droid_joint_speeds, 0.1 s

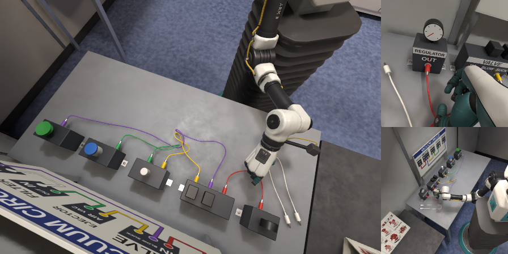R joints 13 4 93 -16 -70 61, 534 -304 72, 28 20 -94, 59 -80 0, 11, tips 17 28 107, 18 65 108, 6 43 74, -10 40 66, -22 39 59. Torso joints 449. Base. Camera 542 -568 718, -34 7 -94, 19 98 0

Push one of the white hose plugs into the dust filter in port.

[0.00, 0.01, 0.00, 0.01, 0.00, 0.00, 0.88, 0.000, 0.000, 0.000, 0.000, 0.000, 0.000, 0.000, 0.000, 0.000, 0.000, 0.000, 0.000, 0.000, 0.000, 0.000, 0.000, 0.122, 0.263, -0.19]
